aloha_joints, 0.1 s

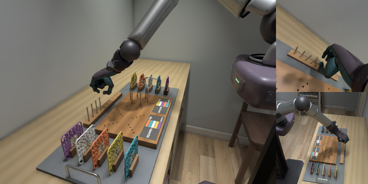R joints 25 61 37 98 48 -27 -70, 644 33 105, 9 0 -100, 100 0 9, 6, tips 17 32 106, 18 62 108, 7 44 73, -10 40 65, -22 40 58. Torso joints 805. Base. Camera 277 588 421, 30 -85 -43, -94 -34 0
[0.437, 1.070, 0.637, 1.705, 0.833, -0.465, -1.226, 0.06, 0.017, 0.032, 0.106, 0.018, 0.062, 0.108, 0.007, 0.044, 0.073, -0.010, 0.040, 0.065, -0.022, 0.040, 0.058, 0.805, 0.000, 0.000, 0.000]

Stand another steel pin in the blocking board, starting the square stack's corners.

[0.405, 1.133, 0.633, 1.658, 0.799, -0.490, -1.205, 0.07, 0.017, 0.032, 0.106, 0.018, 0.062, 0.108, 0.007, 0.044, 0.074, -0.010, 0.040, 0.065, -0.021, 0.040, 0.059, 0.805, 0.000, 0.000, 0.000]
